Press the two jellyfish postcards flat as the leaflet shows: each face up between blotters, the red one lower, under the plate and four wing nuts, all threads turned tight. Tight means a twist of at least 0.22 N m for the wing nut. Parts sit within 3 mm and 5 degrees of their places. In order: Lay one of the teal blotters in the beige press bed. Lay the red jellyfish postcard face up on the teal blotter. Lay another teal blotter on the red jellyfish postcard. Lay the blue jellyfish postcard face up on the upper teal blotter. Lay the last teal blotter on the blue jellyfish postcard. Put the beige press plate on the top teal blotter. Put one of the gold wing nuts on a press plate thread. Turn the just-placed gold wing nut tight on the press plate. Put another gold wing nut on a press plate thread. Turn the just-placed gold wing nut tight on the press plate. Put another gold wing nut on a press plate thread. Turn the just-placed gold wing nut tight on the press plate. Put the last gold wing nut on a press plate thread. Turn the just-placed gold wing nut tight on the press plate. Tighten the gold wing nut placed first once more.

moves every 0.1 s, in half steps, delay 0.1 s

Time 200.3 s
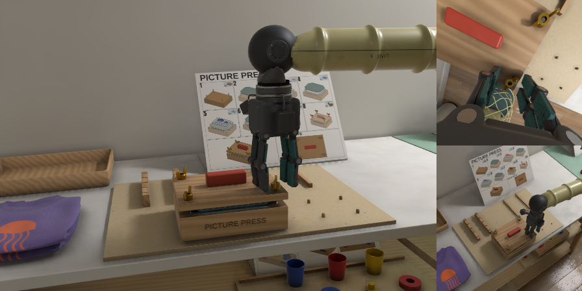C515 R522564436500600499590500543045e643511436

R498498500500402502500e500498500
R500500500500402500500
R500500500500402500500e500502500
R500498500498402500500
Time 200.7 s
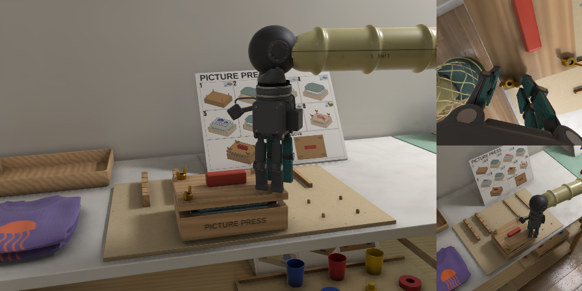C515 R522565436500600500536500593045e643510436

R500500498498402500500
R500500498500402500500e500504500
R500500498500412500465
R500502500500446500500
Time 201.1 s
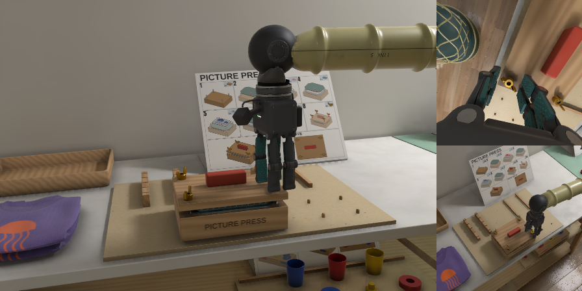C515 R522564436500600500462500592045e643510436

R500500500500478500500
R500500500500500500500
R498500500500522500500
R498500500500558500500
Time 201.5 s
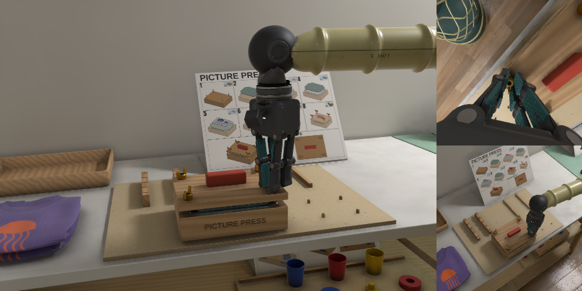C515 R522564436500600500441500581013e643510436

R498500500500590500500e500502500
R498500500502602500500e500506500
R498500500502604500500
R498500500500604500500e502506500
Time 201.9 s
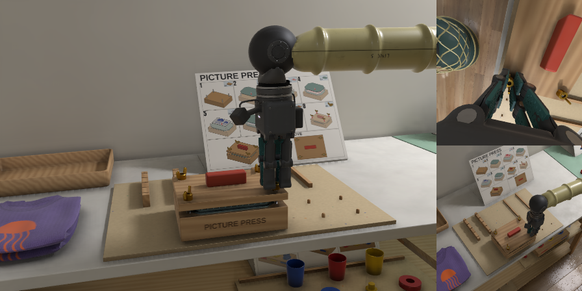C515 R522565436500600500494500600013e643510436

R498500500500604500500
R498500500502602500500e500502500
R498500500502604500500
R498500500500602500500e500500500
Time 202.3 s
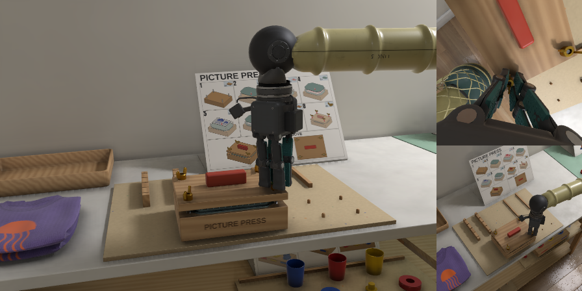C515 R522565436500600500567500575013e643511436

R498500500500602500500e500502500
R498500500502604498500e498504500
R498500500502602498500
R498500500500604500500e502506500
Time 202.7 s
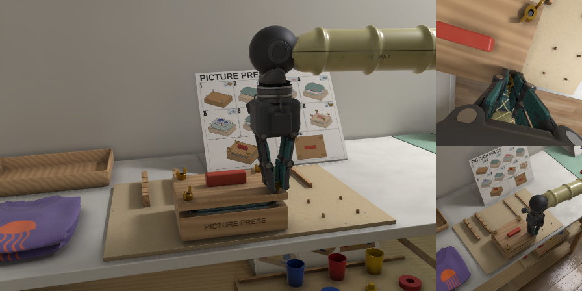C515 R522565436500600500600500506013e643511436

R498500500500582500500
R498500500502540500500
R498500500502512500500
hold
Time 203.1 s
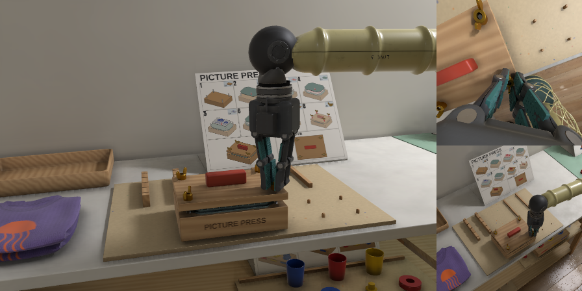C515 R522565436500600500587500452013e643512436

hold
R498500500500496500532
R498500500500486500500
R498500500500452502500
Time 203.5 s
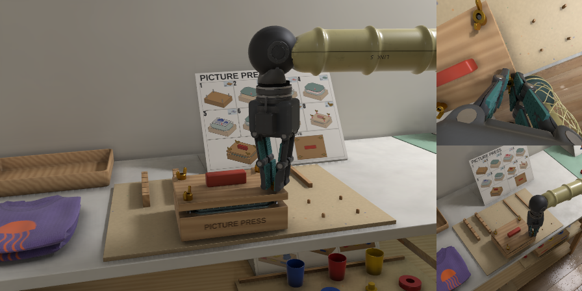C515 R522565436500600500588500453018e643511436

R500498500500418502500e502500500
R500498500500404500500
R500500500498402500500e500500500
R500500500498402500500
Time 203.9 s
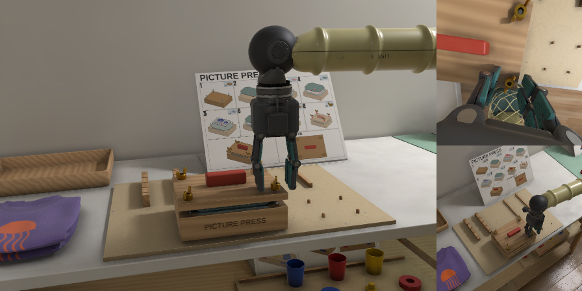C515 R522564436500600500599500512045e643511436

R500500498500402500500e500504500
R500498498500402500500
R500500500500402500500
R500500500498402502500e502500500
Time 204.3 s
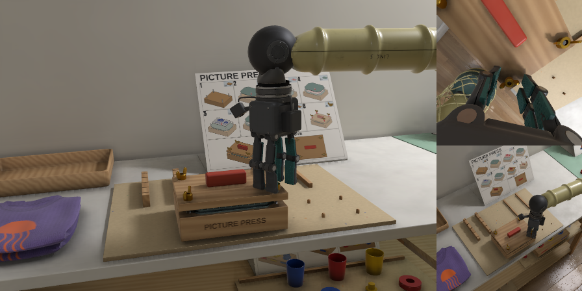C515 R522564436500600500564500577045e642511436

R500500498498402502500
R500500500500402500500e500504500
R500500500500402500500
R500500500500400500500
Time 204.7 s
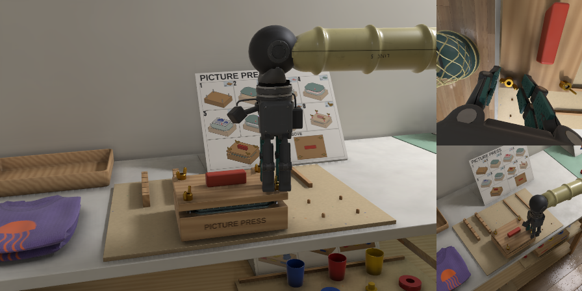C515 R522565436500600500494500600045e643511436

R500498500500412500466e498496500
R500500498500446500500
R498500500500478500500
R498498500498500500500
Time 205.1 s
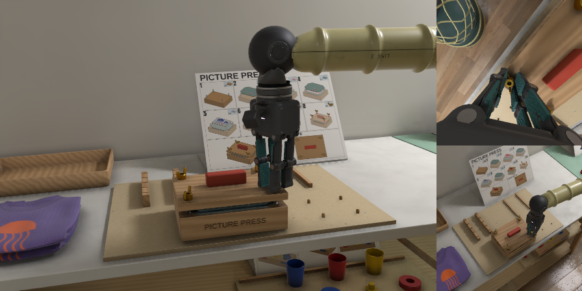C515 R522565436500600500444500583013e643510436

R498500500500522500500
R498500500500558500500e502506500
R498500500500590500500
R498500500502600500500e500502500
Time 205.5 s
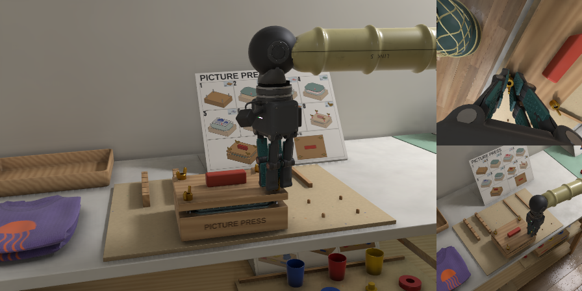C515 R522565436500600499470501595013e643511436

R498500500502602500500
R498500500500602500500e500500500
R498500500500604500500e500502500
R498500500502604500500e500504500
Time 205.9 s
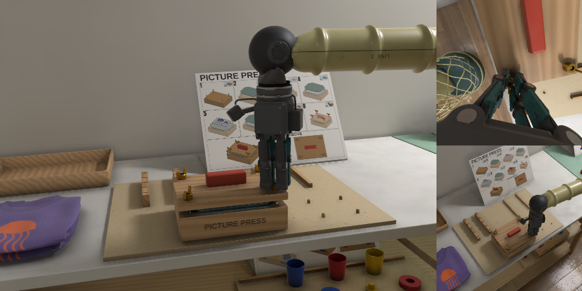C515 R522565436500600499544501590013e643510436

R498500500502604500500
R498500500500602500500e502506500
R498500500500602500500
R498500500502602500500e500502500
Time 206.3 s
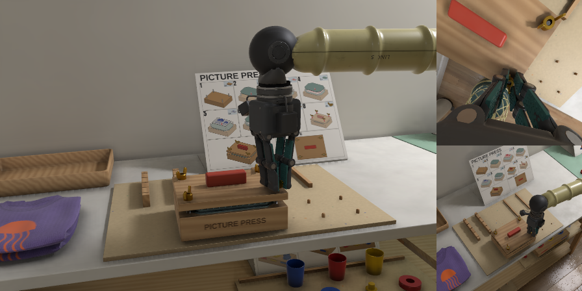C515 R522565436500600499595500532013e643511436

R498500500502600498500
R498500500500602498500e498502500
R498500500500582500500
R498500500502542500500
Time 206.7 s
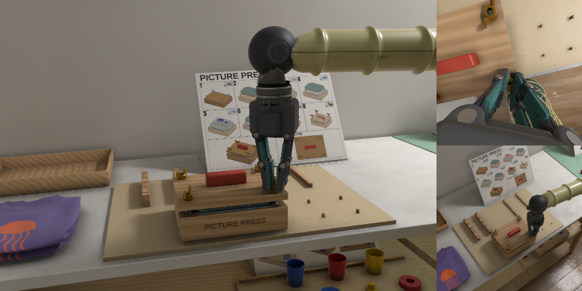C515 R522565436500600499591499459013e643511436

hold
hold
R498500500500496502532
R498500500500486502500
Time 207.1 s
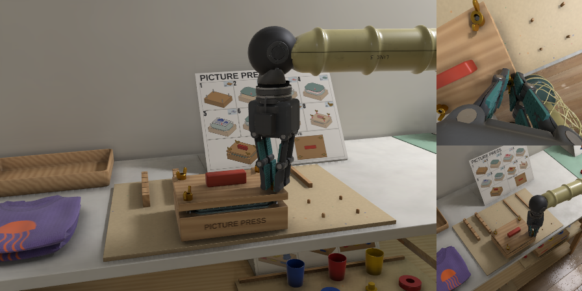C515 R522565436500600500586500449013e642511436

R498500500500452500500e500504500
R500498500500418500500
R500500500498404500500e500500500
R500500500498402500500
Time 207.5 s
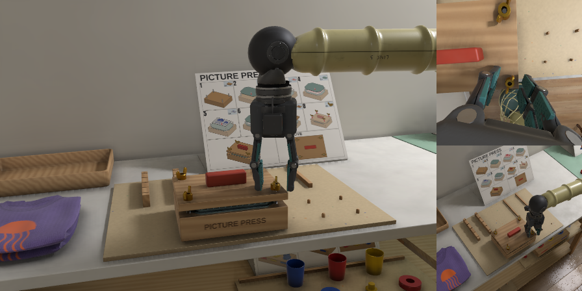C515 R522565436500600500600500491045e642511436

R500500498500402502500e502502500
R500498498500400502500
R500500500500400500500
R500498500500402500500e500502500
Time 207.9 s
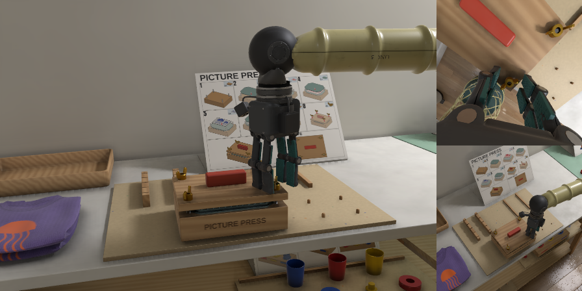C515 R522565436500600500578500562045e643511436

R500500500498402500500
R500502500498402500500
R500498500500402502500e502500500
R500500498500400502500
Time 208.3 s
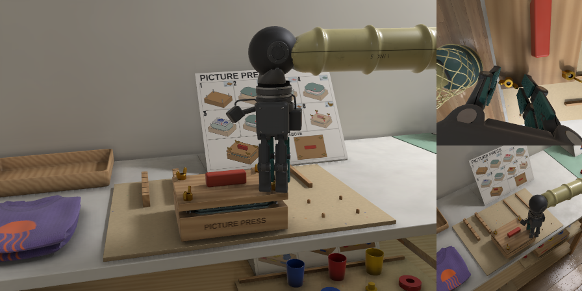C515 R522565436500600500514500599045e643510436

R500500500500400500500
R500500500500414500465e500502500
R498500498500446500500
R500500500500478500500
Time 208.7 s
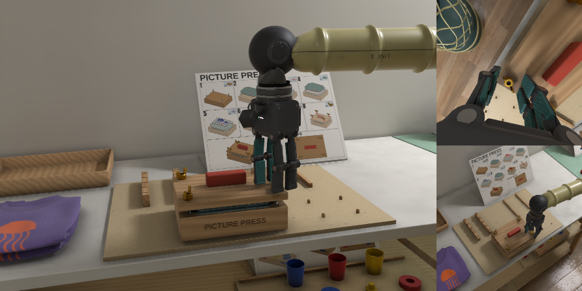C515 R522565436500600500449500586040e643510436

R500498500500500500500
R498500500500522500500
R498500500500558500500
R498500500500588500500e500502500
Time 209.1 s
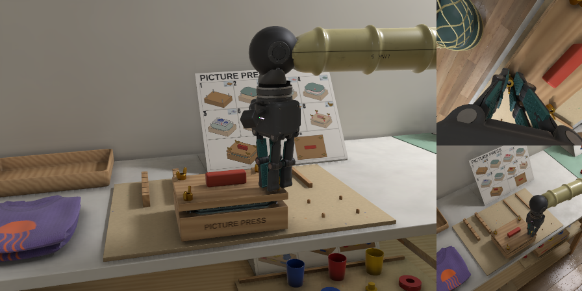C515 R522565436500600500455500589013e643510436

R498500500500600500500
R498500500500602500500e500502500
R498500500500602498500e500508500
R498500500502602498500
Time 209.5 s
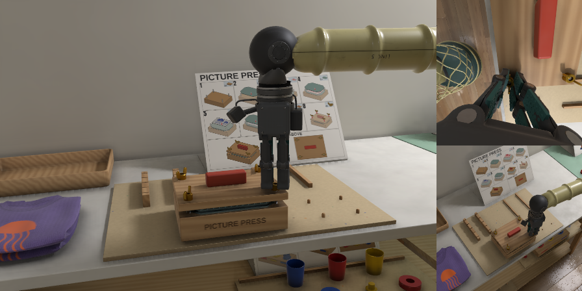C515 R522565436500600499527501596013e643510436

R498500500502602500500
R498500500502602500500e500504500
R498500500500602500500
R498500500500600500500e500502500
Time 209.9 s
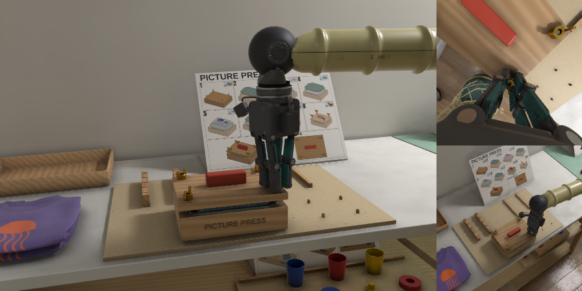C515 R522565436500600500587500550013e643511436

R498500500502602500500
R498500500502602500500e500502500
R498500500502602500500
R498500500500582500500e500504500
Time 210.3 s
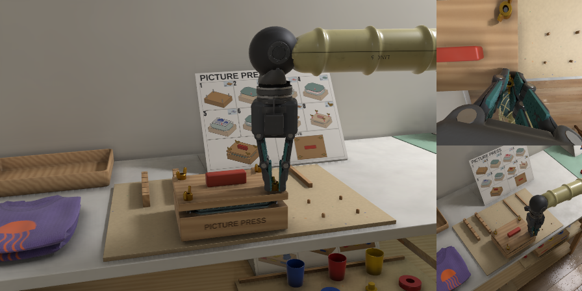C515 R522565436500600500597500475013e643511436

R498500500500542500500
hold
hold
R498500500500496500532
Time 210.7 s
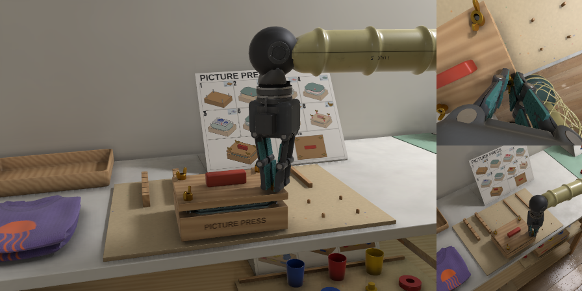C515 R522565436500600500586500449013e643512436

R498500500500486500500
R498500500500452500500
R500498498500418500500e500502500
R500498498500406502500
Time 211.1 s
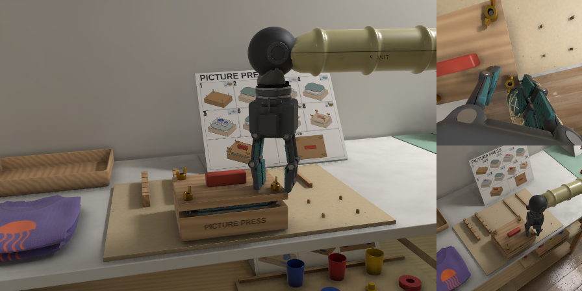C515 R522565436500600500596500474045e642511436

R500500500500402502500
R500500500500402500500e500502500
R500500498498402500500
R500500500498402500500
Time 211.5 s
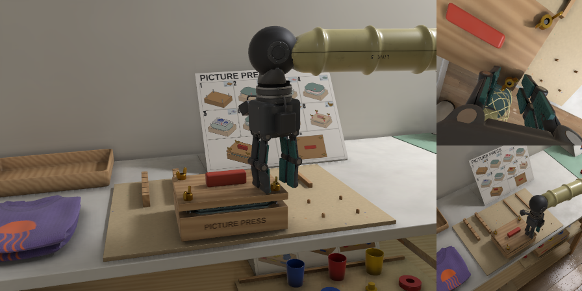C515 R522565436500600500588500547045e643511436

R500498500500402500500e498496500
R500500498500400500500
R500500500500400502500e502502500
R500498500498402502500
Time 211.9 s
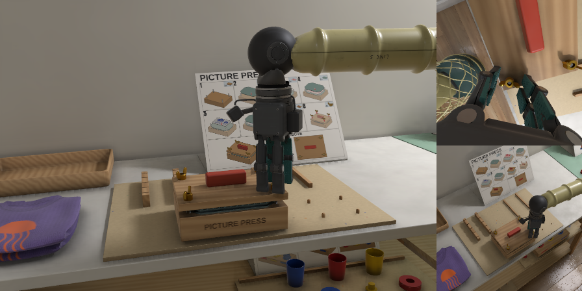C515 R522565436500600500531500595045e642511436

R500500500498404500500e500502500
R498500500500402500500
R500500498500412500466e500502500
R500500498500444500500
